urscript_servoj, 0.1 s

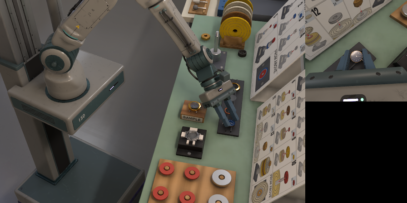R joints -24 34 -5 110 86 -26 127, 660 111 914, 67 -25 -70, -35 -94 0, 30. Torso joints 490. Camera 904 -754 1823, -39 62 -69, 86 51 -2
servoj([-0.4255, 0.6010, -0.0894, 1.9233, 1.5088, -0.4479, 2.2127])
rq_move(186)
set_torso([0.490])

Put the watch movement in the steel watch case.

servoj([-0.4102, 0.5682, -0.0917, 1.9435, 1.4612, -0.4062, 2.1998])
rq_move(189)
